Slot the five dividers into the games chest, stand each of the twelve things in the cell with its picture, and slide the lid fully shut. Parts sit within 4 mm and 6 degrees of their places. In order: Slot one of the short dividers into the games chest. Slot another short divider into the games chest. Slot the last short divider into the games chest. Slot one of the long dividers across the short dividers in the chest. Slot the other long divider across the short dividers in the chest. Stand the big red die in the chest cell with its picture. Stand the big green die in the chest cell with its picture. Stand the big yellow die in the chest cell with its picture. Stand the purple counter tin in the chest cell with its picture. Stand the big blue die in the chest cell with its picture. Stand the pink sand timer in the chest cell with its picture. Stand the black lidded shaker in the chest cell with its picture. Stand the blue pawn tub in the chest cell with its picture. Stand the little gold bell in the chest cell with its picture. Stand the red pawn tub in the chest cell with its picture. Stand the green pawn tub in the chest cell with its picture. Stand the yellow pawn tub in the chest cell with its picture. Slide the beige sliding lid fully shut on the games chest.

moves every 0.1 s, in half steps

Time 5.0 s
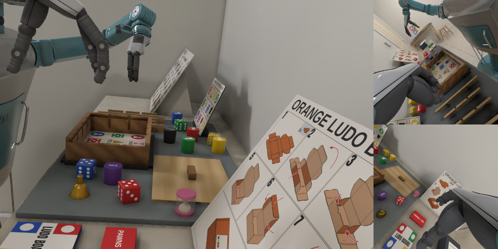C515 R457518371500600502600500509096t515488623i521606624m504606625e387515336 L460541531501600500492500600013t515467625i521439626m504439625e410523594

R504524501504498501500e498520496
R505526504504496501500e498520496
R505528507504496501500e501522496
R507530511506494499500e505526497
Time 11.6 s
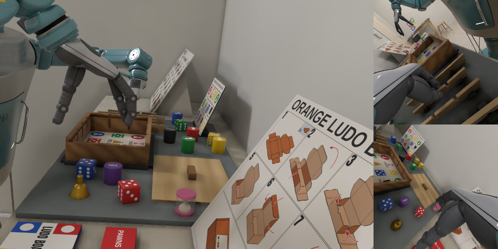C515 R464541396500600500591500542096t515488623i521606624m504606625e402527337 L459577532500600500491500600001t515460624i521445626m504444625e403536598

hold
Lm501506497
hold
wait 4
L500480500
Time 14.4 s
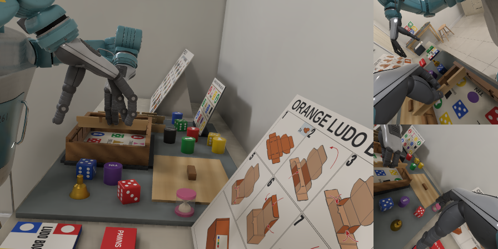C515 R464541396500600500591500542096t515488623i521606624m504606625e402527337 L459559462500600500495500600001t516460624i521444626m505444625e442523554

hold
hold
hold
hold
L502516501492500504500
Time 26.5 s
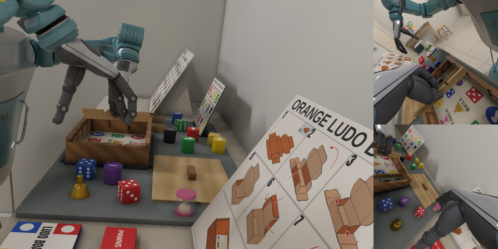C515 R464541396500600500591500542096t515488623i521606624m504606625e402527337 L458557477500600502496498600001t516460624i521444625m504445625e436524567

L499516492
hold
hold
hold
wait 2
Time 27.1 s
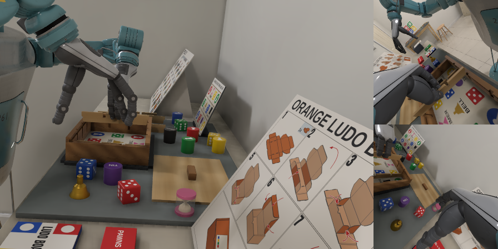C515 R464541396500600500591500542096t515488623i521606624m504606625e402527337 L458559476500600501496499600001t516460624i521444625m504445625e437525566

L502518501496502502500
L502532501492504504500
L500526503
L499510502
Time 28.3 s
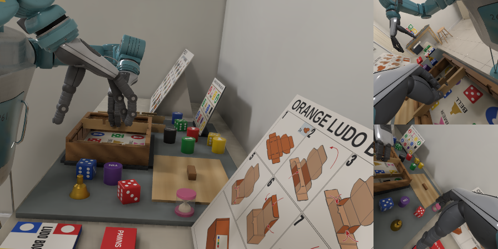C515 R464541396500600500591500542096t515488623i521606624m504606625e402527337 L458564477498600498498502600001t516460624i521444625m504445625e436530568

hold
L500504497
L500502500
L499502502
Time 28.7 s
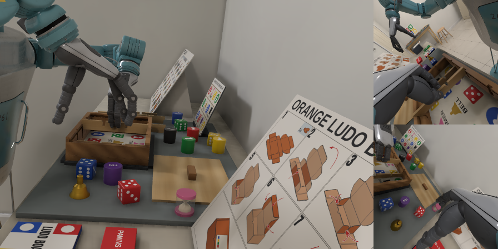C515 R464541396500600500591500542096t515488623i521606624m504606625e402527337 L458565476498600498498502600001t516460624i521444625m504445625e436530567

L500502503
L500504503
L500504500
L500506500
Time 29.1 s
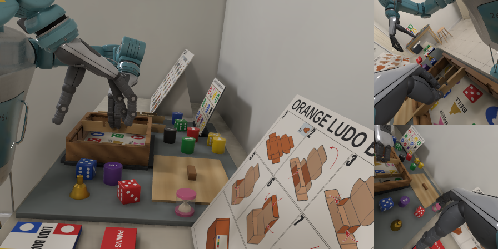C515 R464541396500600500591500542096t515488623i521606624m504606625e402527337 L458566477498600498498502600001t516460624i521444625m504445625e436530568

hold
hold
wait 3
L500502500497500500500
L500506500496500502500
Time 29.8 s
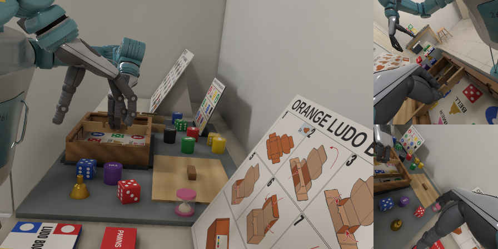C515 R464541396500600500591500542096t515488623i521606624m504606625e402527337 L458566477498600497498503600001t516460624i521444625m504445625e436531568

L500506500
L500504500
L500504500
L499504502
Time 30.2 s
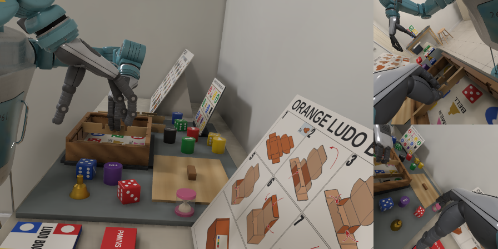C515 R464541396500600500591500542096t515488623i521606624m504606625e402527337 L458567477497600496498504600001t516460624i521444625m504445625e436532568

L499504502
L500508500
L500518500
L500526500
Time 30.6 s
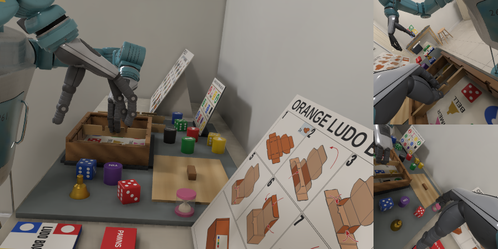C515 R464541396500600500591500542096t515488623i521606624m504606625e402527337 L458569477497600496498504600001t516460624i521444625m504445625e436533569

L500528500e498508506
L500526500
L500520500
L500512500
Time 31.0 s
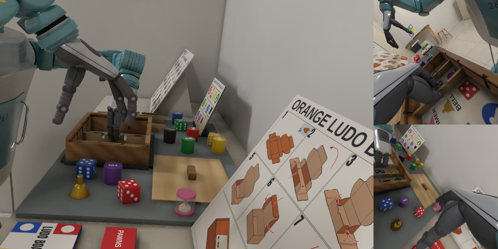C515 R464541396500600500591500542096t515488623i521606624m504606625e402527337 L457575477497600496498504600001t516460624i521444625m504445625e436535569

L500506500
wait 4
L500500500t501493498i500505498m500503499
Lt501500500i500501500m500501500
L501498498t500501500i500499500m500499500
Lt500502500i500498500m500498500
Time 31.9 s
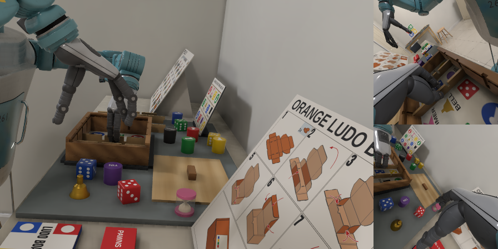C515 R464541396500600500591500542096t515488623i521606624m504606625e402527337 L457575477497600496498504600003t516462624i521443626m504444626e436535569

L500500500t500502500i500498500m500497500
Lt500502500i500497500m500497500
Lt500502500m500497500
L500496500t499503500
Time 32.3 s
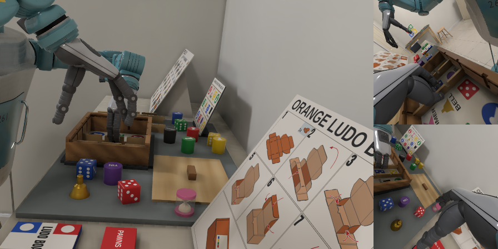C515 R464541396500600500591500542096t515488623i521606624m504606625e402527337 L457575477497600496498504600009t516464624i521440626m504441626e436535569

L500478500
L500458503
L501442524
L500438551500498500500
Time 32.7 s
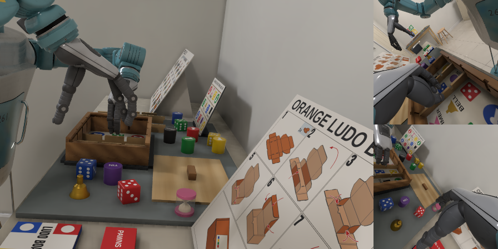C515 R464541396500600500591500542096t515488623i521606624m504606625e402527337 L458567478497600496498504600012t515467624i521440626m504440626e435532570

L498452580501498498500t500501500
L497470600501498498500e445488569
L498484608503498500500e437494570
L499490611e435500563
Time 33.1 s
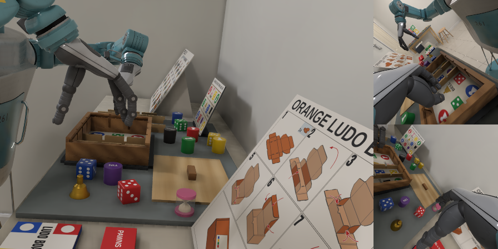C515 R464541396500600500591500542096t515488623i521606624m504606625e402527337 L457560498499600496496504600013t515467624i521440626m504440626e425530583

L499496611503498500500e434506557
L499500611e429506554
L499500611503496500500
L499500611
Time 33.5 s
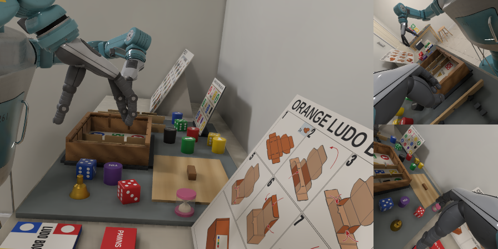C515 R464541396500600500591500542096t515488623i521606624m504606625e402527337 L457559521499600497494503600013t515467624i521440626m504440626e410531594

L500504610503498500500
L499506607503498500500
L498510603
L498518598503498500500
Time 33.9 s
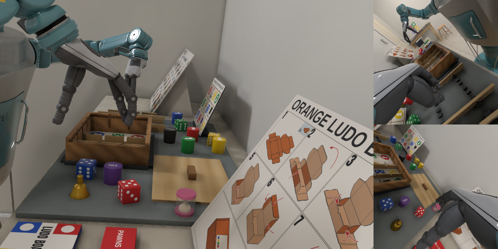C515 R464541396500600500591500542096t515488623i521606624m504606625e402527336 L457560543500600498492502600013t515467624i521440626m504440626e398532600

L499530588503498500500
L499540576503498500500
L499550553
L500552528
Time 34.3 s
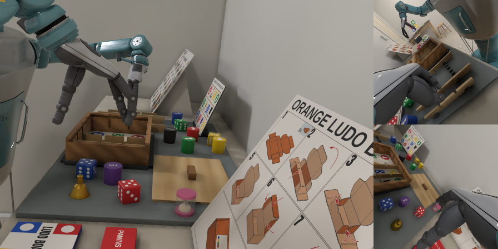C515 R464541396500600500591500542096t515488623i521606624m504606625e402527337 L456568559500600499491501600013t515467624i521440626m504440626e391533602

L501546511
L500536503
L500526500e496498502
L498518499
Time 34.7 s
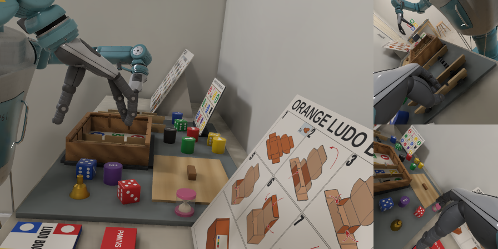C515 R464541396500600500591500542096t515488623i521606624m504606625e402527337 L456576561500600500491500600013t515467624i521440626m504440626e390535603

L501508498500498500500
hold
L500500500
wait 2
L500498500t500495500i500506500m500506500
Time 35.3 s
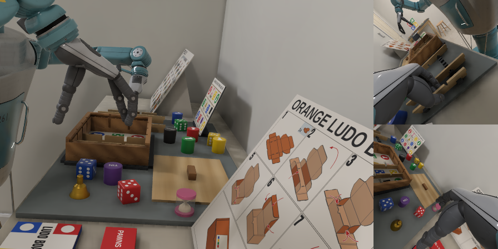C515 R464541396500600500591500542096t515488623i521606624m504606625e402528337 L457577561500600500490500600013t515467624i521440626m504440626e390534603

L500496500
Li500507500m500506500
Lt500496500i500506499m500501499
Lt500498500i500504499m500502499
Lt500492497i500507497m500504498
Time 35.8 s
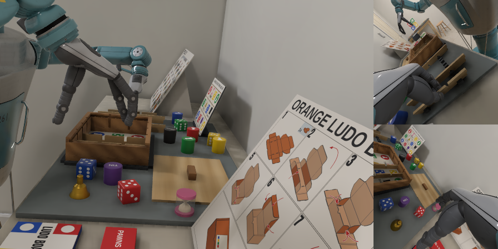C515 R464541396500600500591500542096t515488623i521606624m504606625e402528337 L457577561500600499490501600004t515463625i521445626m504444626e390534603

Lt501486494i499510495m500506497
Lt501484494i499512495m501507497
hold
hold
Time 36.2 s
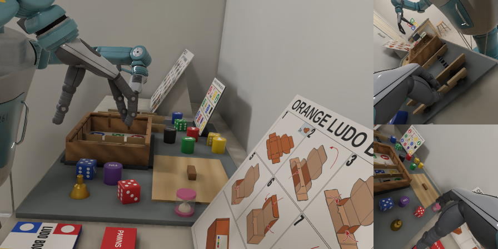C515 R464541396500600500591500542096t515488623i521606624m504606625e402528337 L457577560500600499490501600001t515462624i521446626m505445625e390534603

Lt502486495i499509497
Li499509496
hold
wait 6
L499476502
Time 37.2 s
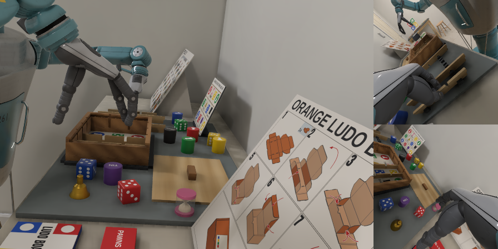C515 R464541396500600500591500542096t515488623i521606624m504606625e402528337 L457577561500600499490501600001t516462624i521445625m505445626e390534603

L498454499
L499444479
L500450454502502501500
L501462422
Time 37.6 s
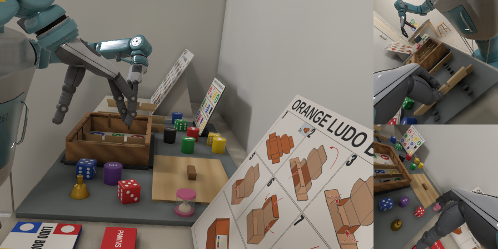C515 R464541396500600500591500542096t515488623i521606624m504606625e402528337 L456566554500600500491500600001t516462624i521446625m505445625e392533602

L500472398500502500500
L498478386500502500500e551492481
L498478386500504500500e557490476
L498480384e565490470
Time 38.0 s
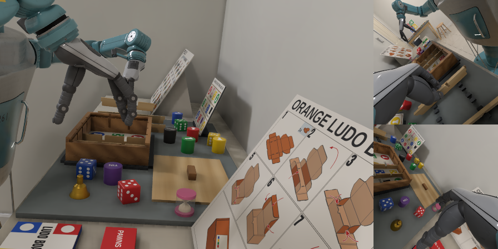C515 R464541396500600500591500541096t515488623i521606624m504606625e402527337 L456561531500600501493499600001t516462624i521446625m505445625e403531598

L500480385498502499500e567488464
L500480385498502499500
L498480386
L498484386500502500500
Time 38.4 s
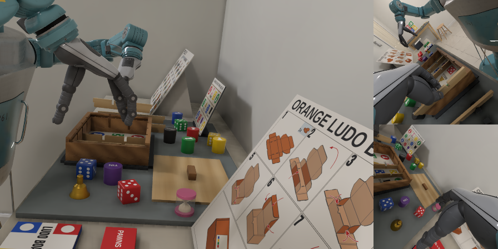C515 R464541396500600500591500541096t515488623i521606624m504606625e402527337 L456557507500600501494499600001t516462624i521446625m505445625e418529589

L499488395
L499500420498502499500
L500512449497502500500e528496468
L500518477
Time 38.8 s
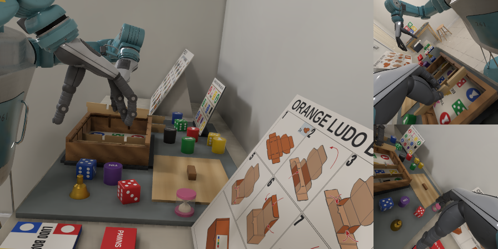C515 R464541396500600500591500542096t515488623i521606624m504606625e402527337 L456558492500600501496499600001t516462624i521446625m505445625e428527579

L501516493
hold
hold
L500500500
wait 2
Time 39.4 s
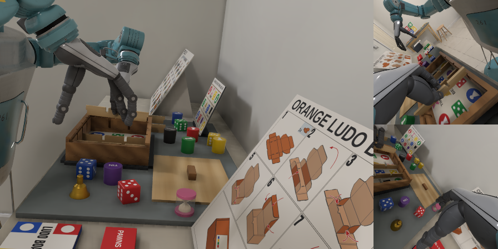C515 R464541396500600500591500542096t515488623i521606624m504606625e402527337 L456560492500600500496500600001t516462624i521446625m505445625e429528579

L501514498501498496500
L502528497501496493500
L501524498501496496500
L500512500
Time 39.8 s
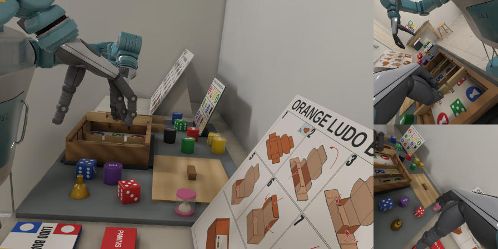C515 R464541396500600500591500542096t515488623i521606624m504606625e402527337 L456563491503600501494499600001t516462624i521446625m505445625e428529579

hold
L500504503
hold
hold
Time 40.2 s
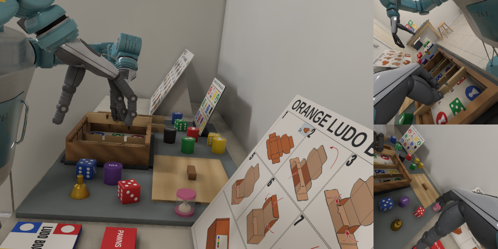C515 R464541396500600500591500542096t515488623i521606624m504606625e402527337 L456564492503600501493499600001t516462624i521446625m505445625e428530579

L500502500
L500502497
hold
L501502496
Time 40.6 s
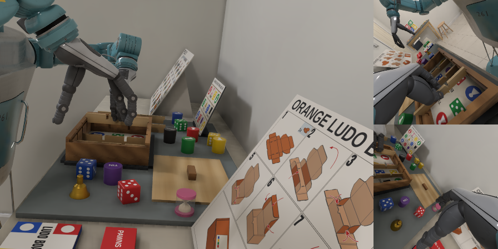C515 R464541396500600500591500542096t515488623i521606624m504606625e402527337 L456564491503600501493499600001t516462624i521446625m505446625e428530579

hold
hold
L500502500
L499502502
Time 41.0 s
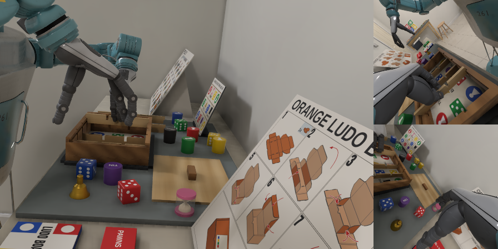C515 R464541396500600500591500542096t515488623i521606624m504606625e402527337 L456565491503600501493499600001t516462624i521446625m505446625e428530579

L500504503
L500504503
L500504500
L500506500
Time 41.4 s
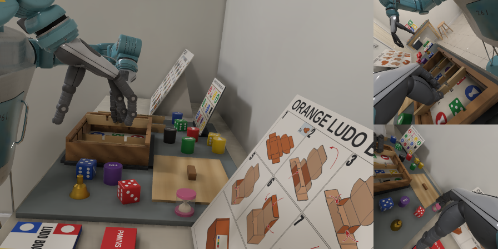C515 R464541396500600500591500542096t515488623i521606624m504606625e402527337 L456566491503600501493499600001t516462624i521446625m505446625e428530579

hold
hold
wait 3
L500502500
L498504499497500500500
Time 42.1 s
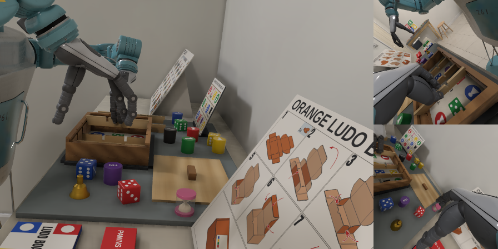C515 R464541396500600500591500542096t515488623i521606624m504606625e402527337 L456566491503600501493499600001t516462624i521446625m505446625e428531579

L498506499
L500506500
hold
L500504503
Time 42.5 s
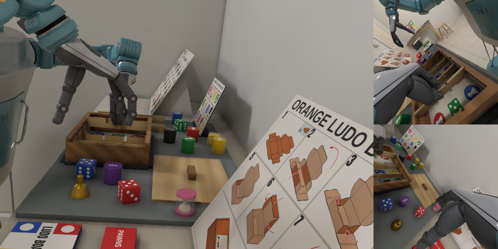C515 R464541396500600500591500542096t515488623i521606624m504606625e402527337 L456567491503600500493500600001t516462624i521446625m505446625e428532580

L499504502
L500508500
L500518500
L500526500
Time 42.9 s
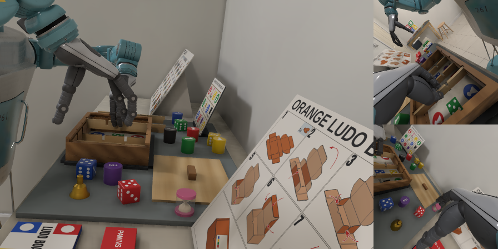C515 R464541396500600500591500542096t515488623i521606624m504606625e402527337 L456569491503600500494500600001t516462624i521446625m505446625e427533580

L500528500
L500526500
L500520500
L500514500
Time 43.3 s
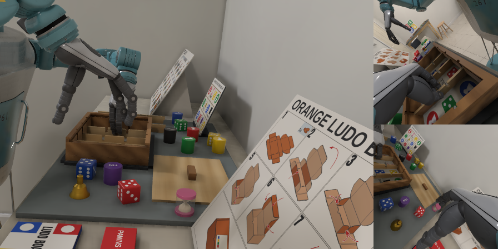C515 R464541396500600500591500542096t515488623i521606624m504606625e402527337 L456575491503600500494500600001t516462624i521446625m505446625e427536580

hold
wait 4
L500500500t501493498i500505499m500503499
L500498500t500501500i500501500m500501500
Li500499500m500499500
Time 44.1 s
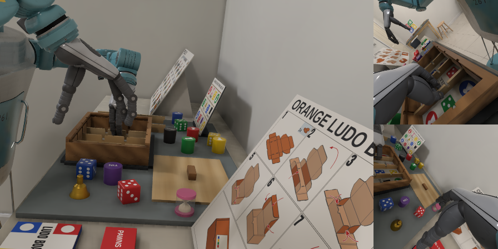C515 R464541396500600500591500542096t515488623i521606624m504606625e402527337 L456575491503600500493500600002t516462624i522445626m505445626e427536580

Lt500501500i500498500m500498500
Lt500501500i500498500m500497500
Lt500502500i500497500m500497500
Lt500503500m500497500
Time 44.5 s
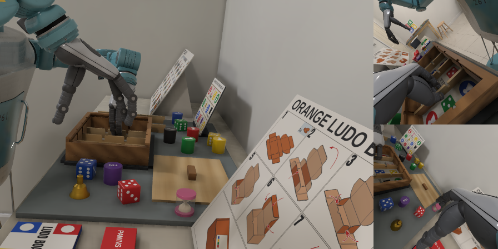C515 R464541396500600500591500542096t515488623i521606624m504606625e402527337 L456575491503600500493500600007t516464624i522443626m505442626e427536580

L500496500i500497500m500497500
L500480500
L500458503e502474501
L503440515t499501500e495466509
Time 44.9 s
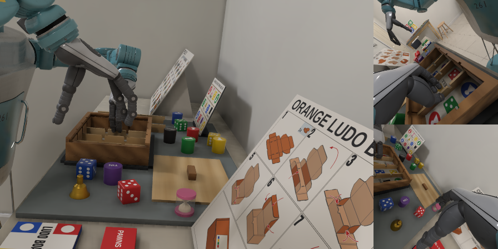C515 R464541396500600500591500542096t515488623i521606624m504606625e402527337 L456571491503600500494500600012t516466624i522440626m505439626e427533580

L509432533i499499499e486468517
L517444562500498503500m499500499e473480527
L524466588e460492537
L526490600500498503500
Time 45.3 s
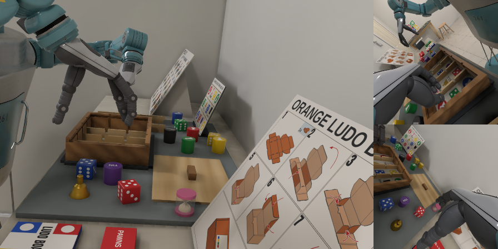C515 R464541396500600500591500542096t515488623i521606624m504606625e402527337 L459560503502600500492500600013t515467624i521439625m504439625e422529585

L524510598500498503500
L522532584
L519548566502498501500
L512556540
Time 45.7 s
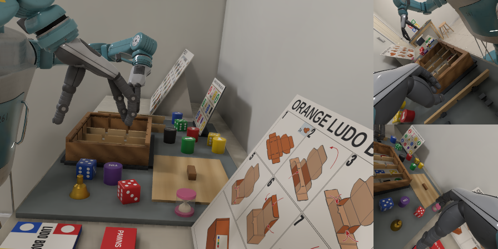C515 R464541396500600500591500542096t515488623i521606624m504606625e402527337 L464565521500600499491501600013t515467624i521439625m504439625e414533592

L504556518
L501546506
L500536500
L501524498e496502502
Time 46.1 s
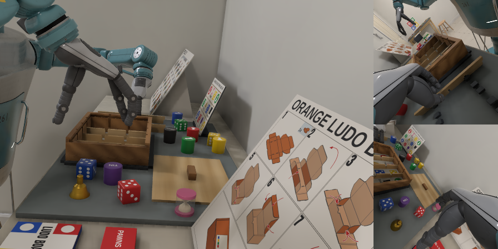C515 R464541396500600500591500542096t515488623i521606624m504606625e402527337 L465575523500600500491500600013t515467624i521439625m504439625e412537593

L500516500
L500508500
hold
hold
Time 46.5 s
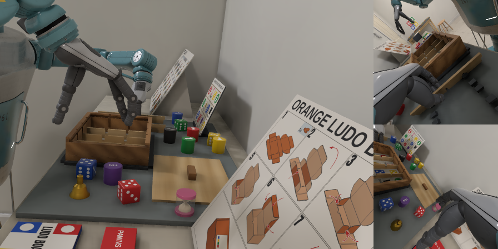C515 R464541396500600500591500542096t515488623i521606624m504606625e402527337 L465577523500600500491500600013t515467624i521439625m504439625e411537593

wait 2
Lt500495500i500503500m500504500
hold
Li500503500m500504500
Lt500496500i500504500m500505500
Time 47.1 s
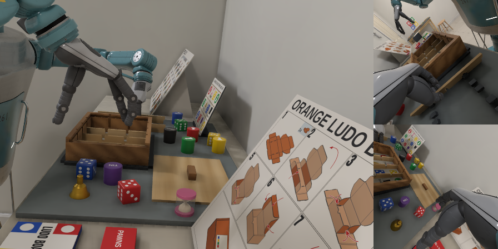C515 R464541396500600500591500542096t515488623i521606624m504606625e402527337 L465577523500600500491500600006t515463624i521442625m504443625e411537593

Lt500496500m501500500
Lt500499500i500504500
Lt500497499i500501500m500502499
Lt501491497i500504498m500505498
